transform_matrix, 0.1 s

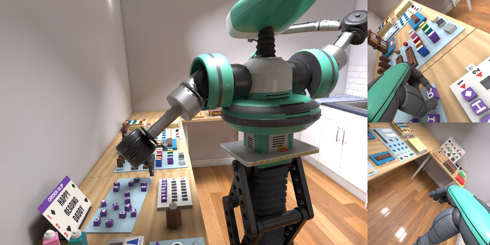R 413 -241 526, 0 0 -100, 100 0 0, 96, tips 15 -12 123, 21 106 124, 4 106 125, -13 107 122, -28 104 102. L 403 363 72, 1 0 -100, -95 31 0, 10, tips 15 -30 124, 15 -64 126, 7 -45 63, -10 -43 56, -22 -42 51. Base. Camera -696 509 606, 93 -28 -25, -30 -95 -5
right matrix: -0.001 1.000 -0.001 0.413 1.000 0.001 0.000 -0.241 0.000 -0.001 -1.000 0.526; gripper: 0.096; thumb: 0.015 -0.012 0.123; index: 0.021 0.106 0.124; middle: 0.004 0.106 0.125; ring: -0.013 0.107 0.122; little: -0.028 0.104 0.102
left matrix: -0.314 -0.949 0.005 0.403 -0.949 0.314 0.001 0.363 -0.003 -0.005 -1.000 0.072; gripper: 0.010; thumb: 0.015 -0.030 0.124; index: 0.015 -0.064 0.126; middle: 0.007 -0.045 0.063; ring: -0.010 -0.043 0.056; little: -0.022 -0.042 0.051
base: 0.000 0.000 0.000

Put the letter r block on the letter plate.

right matrix: -0.001 1.000 -0.002 0.413 1.000 0.001 0.000 -0.241 0.000 -0.002 -1.000 0.526
left matrix: -0.657 -0.754 0.007 0.389 -0.754 0.657 -0.010 0.338 0.003 -0.012 -1.000 0.072; gripper: 0.000; thumb: 0.016 -0.042 0.120; index: 0.016 -0.053 0.122; ring: -0.010 -0.042 0.056; little: -0.021 -0.041 0.051
